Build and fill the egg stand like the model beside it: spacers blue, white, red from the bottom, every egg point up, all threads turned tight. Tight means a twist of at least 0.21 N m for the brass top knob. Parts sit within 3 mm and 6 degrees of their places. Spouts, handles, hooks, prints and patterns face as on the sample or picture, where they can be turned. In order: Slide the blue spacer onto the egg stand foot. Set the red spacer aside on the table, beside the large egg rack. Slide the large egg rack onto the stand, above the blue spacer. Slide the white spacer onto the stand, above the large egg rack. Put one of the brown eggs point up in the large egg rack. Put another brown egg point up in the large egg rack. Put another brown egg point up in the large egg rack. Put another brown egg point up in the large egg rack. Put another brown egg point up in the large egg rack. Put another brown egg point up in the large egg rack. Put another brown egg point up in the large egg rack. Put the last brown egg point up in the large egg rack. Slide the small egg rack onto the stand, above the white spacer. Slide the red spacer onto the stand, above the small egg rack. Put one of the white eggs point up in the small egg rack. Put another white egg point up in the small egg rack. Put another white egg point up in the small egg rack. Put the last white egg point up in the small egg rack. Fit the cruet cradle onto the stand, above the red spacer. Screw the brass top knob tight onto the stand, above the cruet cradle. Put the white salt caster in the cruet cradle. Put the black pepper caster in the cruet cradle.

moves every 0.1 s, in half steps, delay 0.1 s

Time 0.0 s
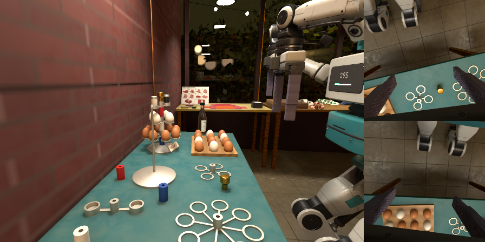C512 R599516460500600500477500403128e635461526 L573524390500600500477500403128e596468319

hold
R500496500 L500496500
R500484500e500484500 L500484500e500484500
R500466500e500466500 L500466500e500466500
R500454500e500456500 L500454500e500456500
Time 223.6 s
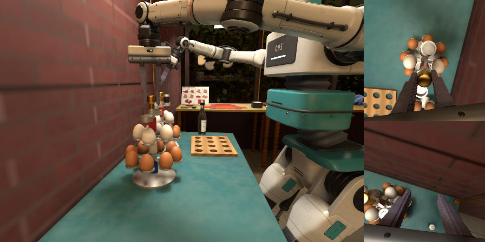C512 R467507515450587499497500600059e567461548 L473517407500600500400500490030e530461359

L500506500500594500500
L500508500500594500500
L500510500500596500500
L500510500500598500500
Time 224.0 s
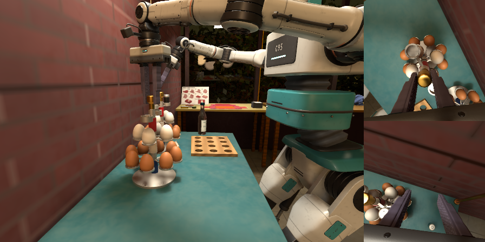C512 R467507515450587499497500600059e567461548 L473517407500600500417500556031e530461359

L500512500500598500500
L500512500500598500500
L500512500500598498500
L500512500500598498500
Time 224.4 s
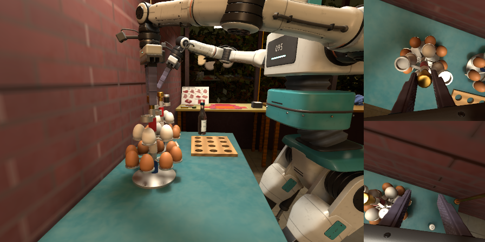C512 R467507515450587499497500600059e567461548 L473517407500600500475500597031e530462359

L498512500500594500500
L500512502500582500500
L500512502500568500500
L500510500500566500500
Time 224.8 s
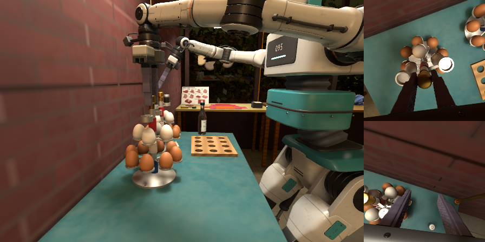C512 R467507515450587499497500600059e567461548 L473518407500600500537500593031e530463359

L500510500500566500500
L500508500500564498500
L500508500500556498500
L500508500500534500504
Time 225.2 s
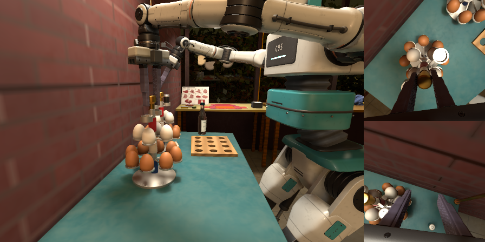C512 R467507515450587499497500600059e567461548 L473518407500600501574500567031e530463359

hold
hold
hold
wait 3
L500494500500502498490
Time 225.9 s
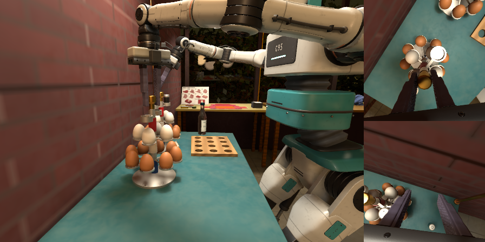C512 R467507515450587499497500600059e567461548 L473518407500600501580500559030e530463359

L500482500
L500480500500502500500
hold
L500480500500512502500
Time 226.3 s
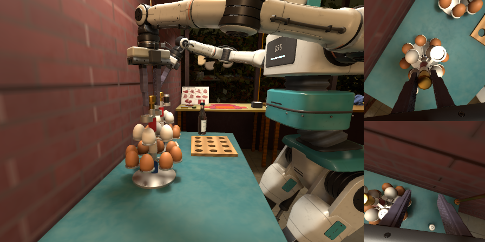C512 R466508515450587499497500600059e567461548 L473518407501600500581500559030e530463360

L500480500500522502500
L500480500502534500500
L500480500502540500500
L500482502500536502500
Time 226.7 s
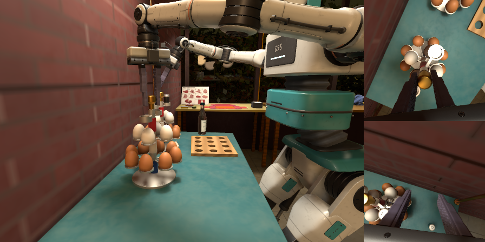C512 R466507515450587499497500600059e567461548 L473518407501600500589499545030e530463360

L502484504500530502500
L504492502500520502500
L504500502
L504502502
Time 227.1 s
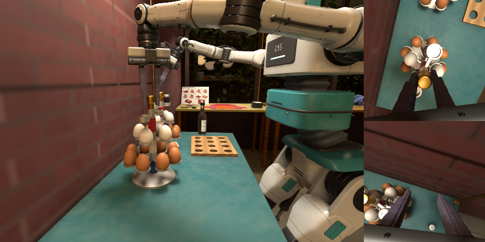C512 R466507515450587499497500600059e567461548 L473518407500600500595500531030e530463360

hold
hold
L504492502
L504482502500506500500
L504480502500514500500
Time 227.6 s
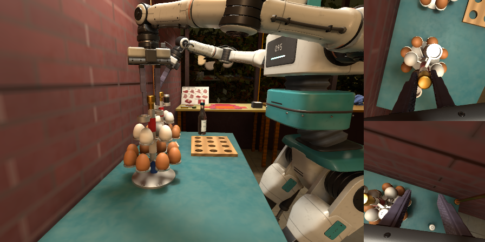C512 R466508515450587499497500600059e567461548 L473518407500600500595500531030e530463360

L504480502500526500500
L502480500500530500500
L502482500500526502500
L502490500500518502500
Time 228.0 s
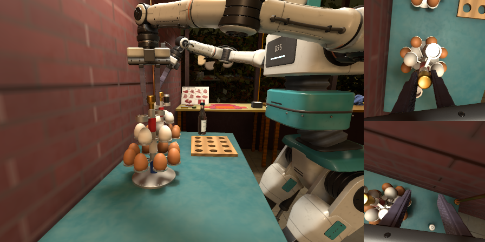C512 R466508515450587499497500600059e567461548 L473518407501600500599499516030e530463360

L502500500
L502502500
hold
hold
R500500500500500500490 L502502500500504500530
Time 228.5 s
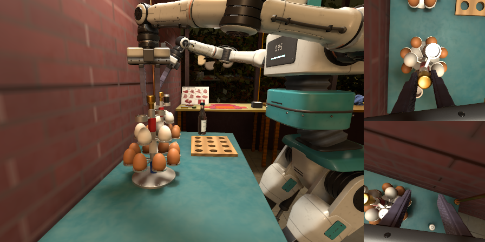C512 R467507515450587499497500600059e567461548 L473518407500600500599500512030e530463360

hold
hold
hold
L502502500
hold
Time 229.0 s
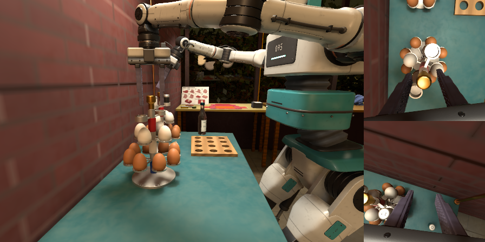C512 R467508515450587499497500600049e567461548 L473518407500600500599500511060e530463360

hold
hold
R499510506 L500488500
R498526514 L500474500
R493552527 L502456500
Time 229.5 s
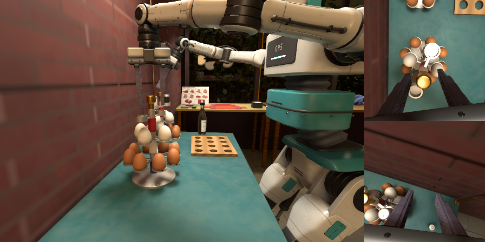C512 R466508515450587499497500600049e567462548 L473517407500600500599500510060e530463360

R488574538 L508442495
R487588544 L528440481
R487594548 L552446464502498500500
R487596546e502526504 L569466452504498502500e525474395
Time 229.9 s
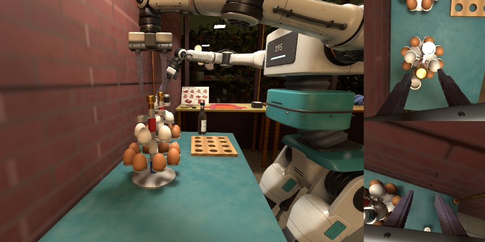C512 R464523523450587499497500600049e568467550 L476506405500600500599500510060e531457358

R487596548 L583490447504500500500e532482388
R485596548 L589506446504500498500e535500396
R485598546 L589512448
R487592542 L589514450
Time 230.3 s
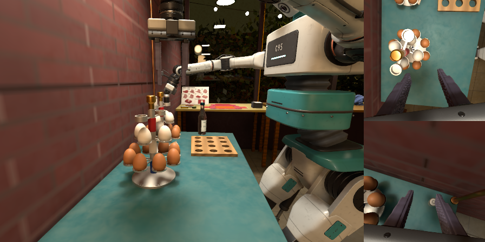C512 R461545534450587498497500600049e567474549 L493502394498600503599501511060e537454334

R488580538 L589518450
R491556525 L591520450498500496500
R496534515 L589518452496500496500
R499516506 L584516456
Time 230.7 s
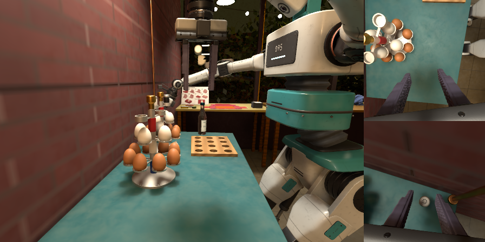C512 R459562542450587498497500600049e564481547 L512505383499600503599501511060e547457317

L572514462498500496500
L551512474496502496500
L532508484
L515504492
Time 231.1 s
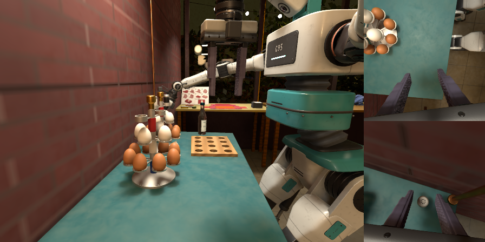C512 R458564542450587499497500600049e563482546 L527508375499600501599501510060e555459307

hold
hold
hold
R500510500
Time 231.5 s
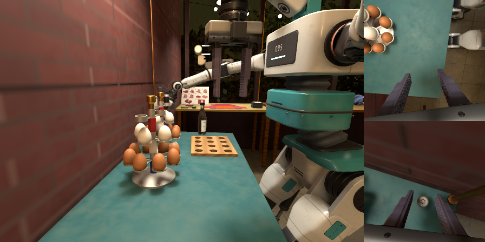C512 R458564542450587499497500600049e563482546 L529509374500600500600500510060e556460306

R500524500
R500542500
R500552500
R500546498
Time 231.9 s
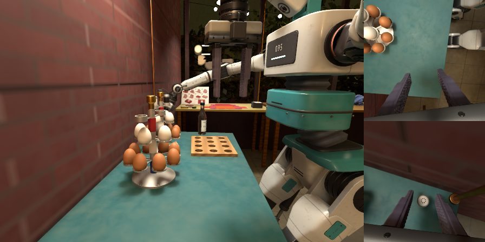C512 R458569542450587499497500600049e562485545 L529509374500600500600500510060e556460306

R500530498
R500514500
hold
hold
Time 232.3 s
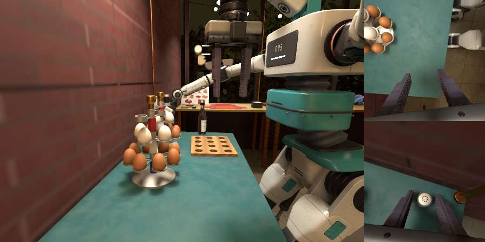C512 R458577542450587499497500600049e561488544 L529509374500600500600500510060e556460306

hold
R500500500500500500472
hold
hold
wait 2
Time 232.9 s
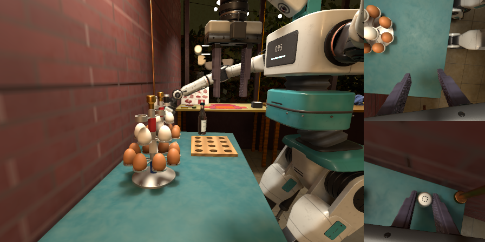C512 R458577542450587499497500600028e561488544 L529509374500600500600500510060e556460306

hold
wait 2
R500486500
R500470500
R499444494500494500500
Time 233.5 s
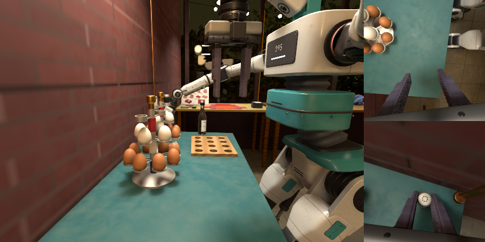C512 R458575542450587499497500600028e561488544 L529509374500600500600500510060e556460306

R496422486500488500500e509464513
R495410470498484500500e507462511
R493408453500484500500e501466506
R489412441500484498500e496466498
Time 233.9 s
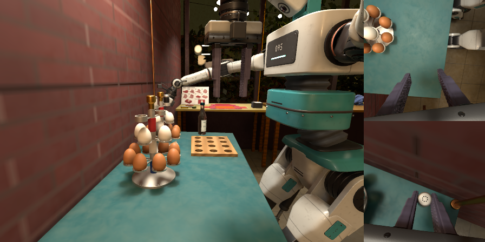C512 R458558537450586494488500599028e563481547 L529509374500600500600500510060e556460306

R486416431500484498500 Le504492498
R487424423500484500500
R487430419500486500500
R489434415498486500500
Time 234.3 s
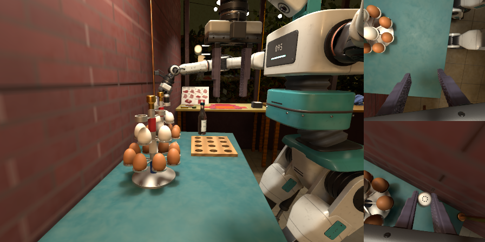C512 R455540522452587488476500597028e561473545 L529509374500600500600500510060e556459306

R488438411498486500500
R490442411500486500500
R490444407500486500500
R491448404500486500500
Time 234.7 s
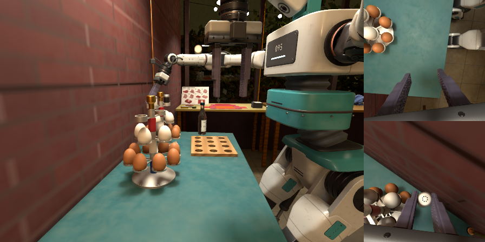C512 R453526502453587483466500594028e555469540 L529509374500600500600500510060e556459306

R491452404500488500500
R493454402498488500500
R495458402498486500500
R495458402500486502500e468476451
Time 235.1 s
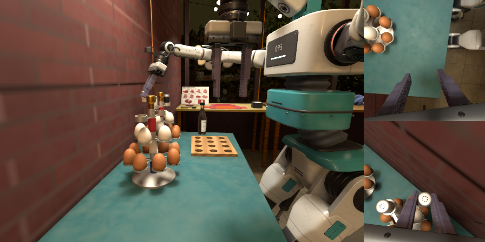C512 R451516480455587478457500590028e548464532 L529509374500600500600500510060e556459306

R497460400500486502500e470472447
R501464397500486500500
R503466397500486500500
R503468397500486500500
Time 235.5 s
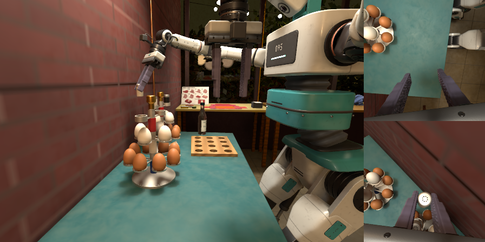C512 R451508458458587474447500585028e541459520 L529509374500600500600500510060e556459306

R504470395498486500500
R508474394498484502500
R511478396500482502500
R515482396500482500500
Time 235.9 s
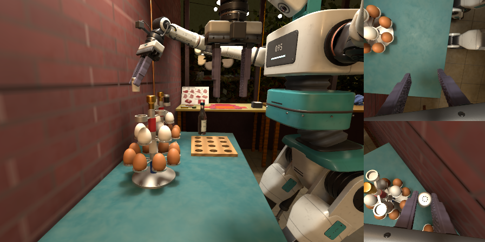C512 R452502435461587469437500578028e536456505 L529509374500600500600500510060e556459306

R518486393500482500500
R525492395500480500500
R529500396498478502500
R535516400498476502500
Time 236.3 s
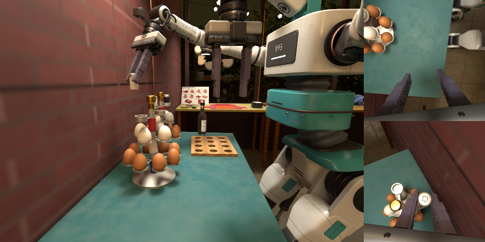C512 R457499411466587464426500568028e533455488 L529509374500600500600500510060e556459306

R540532409500474500500
R537550432500474500500
R527562457498476500500
R516554480498484500500
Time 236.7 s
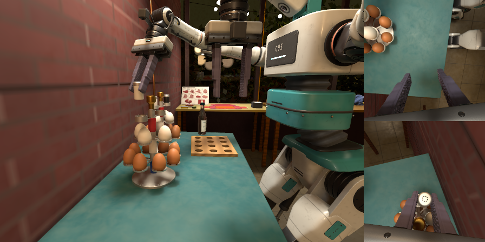C512 R465508393473587458415500552028e532459478 L529509374500600500600500510060e556459306

R505536493500492500500
R502516500
R500504502
hold
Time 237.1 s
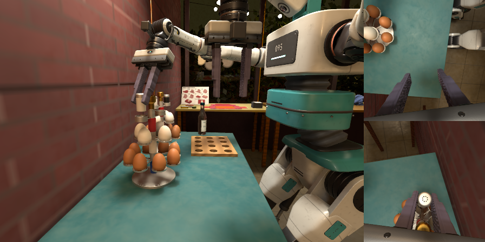C512 R466515392476587456412500547028e531464478 L529509374500600500600500510060e556459306

hold
R500506500
R500514498
R500522498
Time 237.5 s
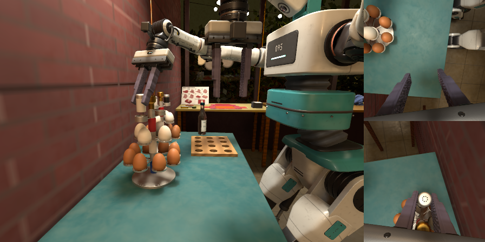C512 R466516392476587456412500547028e531464478 L529509374500600500600500510060e556459306

R500524500
R500520502
R500516500
hold
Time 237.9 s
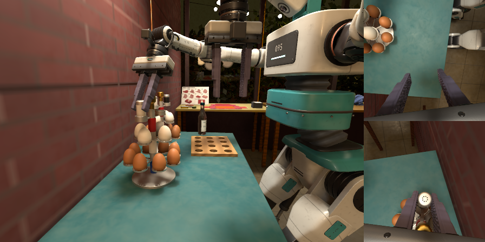C512 R466520392476586456412500547028e531466478 L529509374500600500600500510060e556459306

R500502500
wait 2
R500500500500500498521
hold
R502500500500500500500
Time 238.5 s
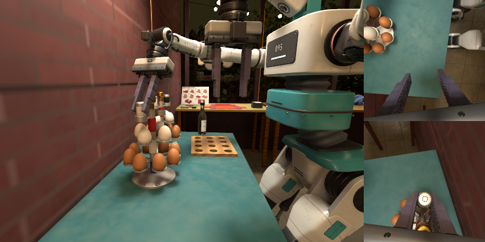C512 R466521392476587456412500547028e531467478 L529509374500600500600500510060e556459306

hold
hold
hold
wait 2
R498488500
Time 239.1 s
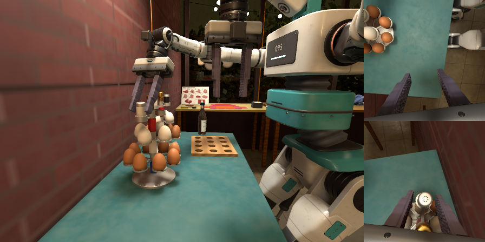C512 R466521392476587456412500547049e531467478 L529509374500600500600500510060e556459306

R500472500
R502450502
R505436509502500500500
R520432532504500498500
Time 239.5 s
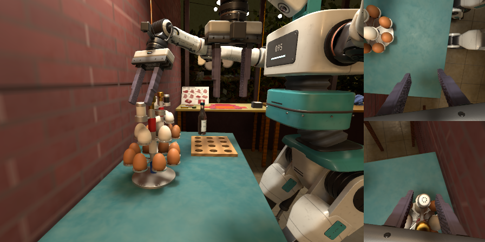C512 R466513392476587456412500547049e531464478 L529509374500600500600500510060e556459306

R534436557506502497500
R543458580506502497500
R548484591506500495500e515480599
R549506595506500495500e519492600
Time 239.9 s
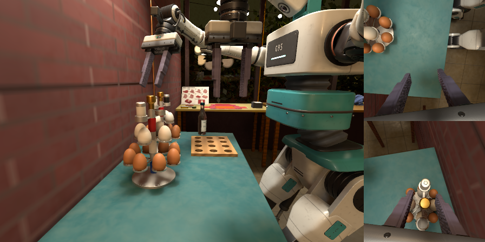C512 R474502406477589460412499548049e533456490 L529509374500600500600500510060e556459306

R549518595e523500598
R545526598504500496500
R543530598506500495500
R541536596506500495500
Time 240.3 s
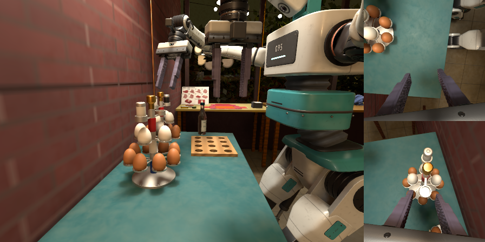C512 R484505427478590462413500549049e538456512 L529509374500600500600500510060e556459306

R537540597504500496500
R535542597504502496500
R531542597506500495500
R529542595506500497500
